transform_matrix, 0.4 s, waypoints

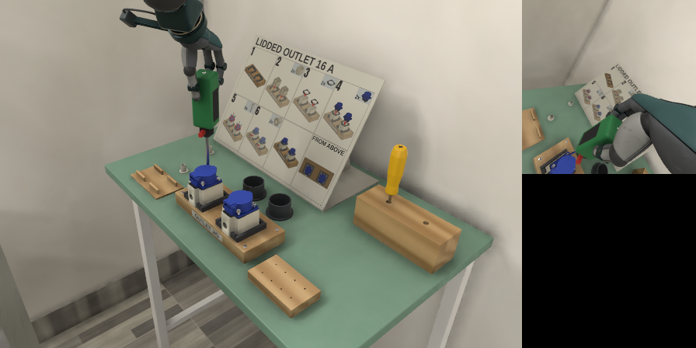R 422 -446 269, 2 1 -100, 59 -81 0, 36, tips 15 21 124, 23 70 126, 7 73 125. Base. Camera -371 -174 608, 75 -38 -54, -44 -90 1
matrix: 0.811 0.585 0.017 0.422 0.585 -0.811 0.014 -0.446 0.022 -0.001 -1.000 0.269; gripper: 0.036; thumb: 0.015 0.021 0.124; index: 0.023 0.070 0.126; middle: 0.007 0.073 0.125
base: 0.000 0.000 0.000

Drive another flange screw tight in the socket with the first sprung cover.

matrix: 0.810 0.586 0.012 0.422 0.586 -0.810 0.019 -0.446 0.020 -0.008 -1.000 0.270; gripper: 0.021; thumb: 0.018 0.061 0.109; index: 0.022 0.051 0.119; middle: 0.005 0.054 0.117
